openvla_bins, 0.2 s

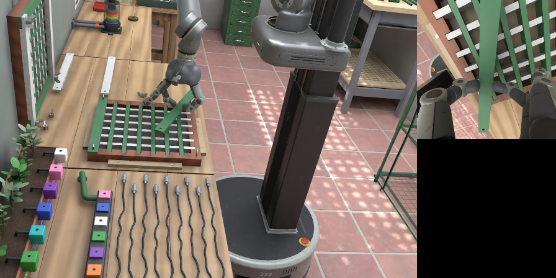R -100 -108 1515, -17 82 55, -93 -31 18, 22, tips 0 -25 158, 30 106 171, 0 21 160, -30 103 173. Base. Camera 1600, 13 -83 -54

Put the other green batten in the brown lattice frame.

150 142 115 135 90 105 13 128 128 128 128 128 128 128 128 128 128 128 128 128 128 128
